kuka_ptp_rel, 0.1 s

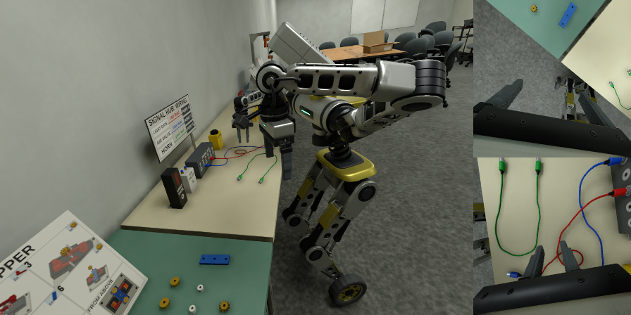R joints 70 88 -69 128 101 -74 -31, 338 -282 96, 12 32 -94, 94 -35 0, 32. L joints -12 125 29 96 126 -98 22, 374 369 306, 0 0 -100, 0 -100 0, 110. Torso joints 354. Base. Camera 535 848 599, -11 -88 -46, -97 20 -14

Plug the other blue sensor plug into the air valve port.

R: PTP_REL {A1 -0.54, A2 2.24, A3 0.06, A4 0.80, A5 2.71, A6 -1.78, A7 -10.37}
